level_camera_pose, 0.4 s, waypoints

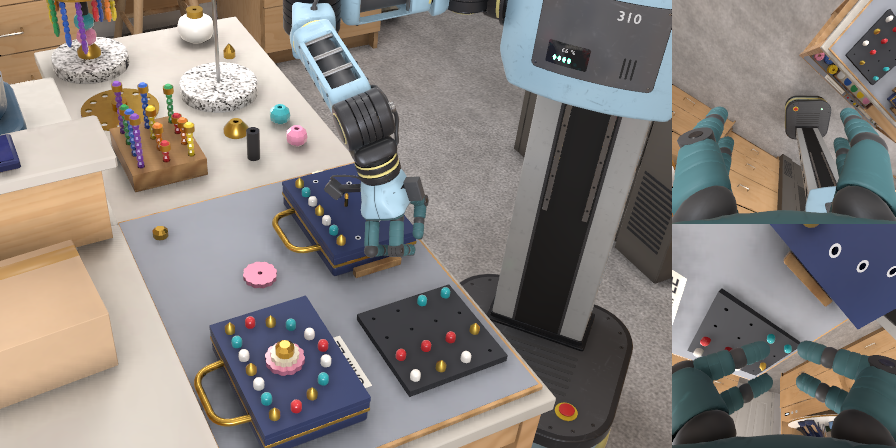R 127 826 941, 32 94 -11, 36 -1 93, 23, tips 19 -19 109, 19 19 109, -19 20 109, -19 -19 109. L 492 577 800, 0 100 0, -91 0 43, 112, tips 19 66 131, 19 -66 131, -19 -66 131, -19 66 131. Base. Camera 920, 2 64 77, 100 -3 0
R532707485532594489536499593023t500500500i500500500m500500500r500500500 L623644450500600500409500543112t500500500i500500500m500500500r500500500 B500500500

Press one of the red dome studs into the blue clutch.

R549709462532594487540500592022i500501500r500501499
